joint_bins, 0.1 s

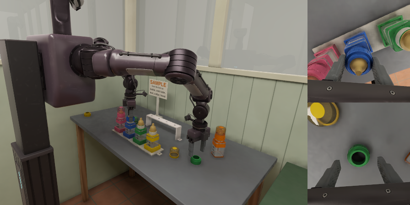R joints 97 68 -125 86 -62 4 -150, 452 -459 58, 1 0 -100, 98 -21 0, 70. L joints 103 4 -115 100 -64 8 153, 393 -35 125, 0 0 -100, -55 -84 0, 49. Torso joints 771. Base. Camera -276 -826 518, 71 65 -27, 68 -73 4

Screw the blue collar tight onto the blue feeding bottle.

128 128 128 128 128 128 128 163 135 125 121 130 137 132 90 95 128 128 128 128
